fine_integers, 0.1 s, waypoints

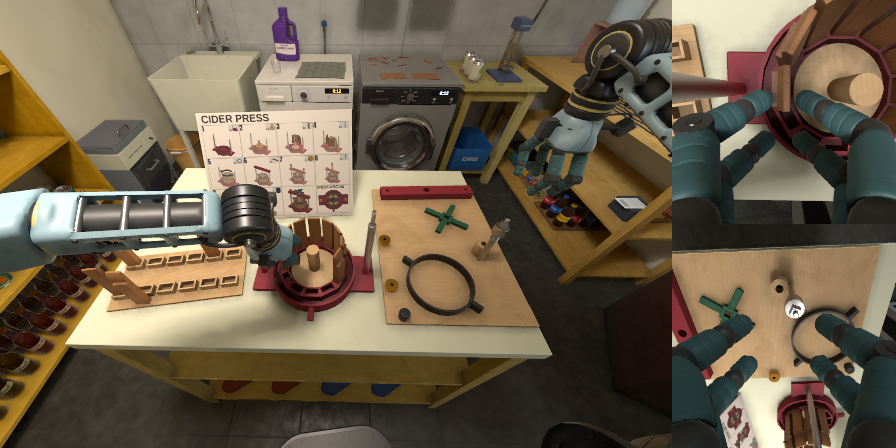R 499 -449 1104, 0 1 -100, -99 15 1, 45, tips 19 -30 131, 19 30 131, -19 30 131, -19 -30 131. L 474 76 965, 37 -4 -93, -13 -99 -1, 16, tips 19 16 131, 19 -16 131, -19 -15 131, -19 15 131. Base. Head -6 48. Camera 133 -10 1426, 67 -7 -74, -11 -99 0
49899,-44930,110383,-20418,23842,167,4467,1858,-3043,13059,1857,3043,13098,-1857,2954,13078,-1857,-3019,13109,47369,7562,96521,30669,-1963,5883,1621,1860,1626,13121,1857,-1615,13103,-1857,-1495,13121,-1857,1503,13137,0,0,0,-1093,8296

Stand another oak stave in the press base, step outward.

49904,-44879,110404,-20441,23829,128,4457,1858,-3120,13050,1857,3036,13101,-1857,2988,13083,-1857,-2878,13034,47143,8203,102368,30667,-1962,5884,1853,1860,1639,13119,1857,-1790,13135,-1857,-1724,13154,-1857,1711,13128,-10,44,6,-1093,8296
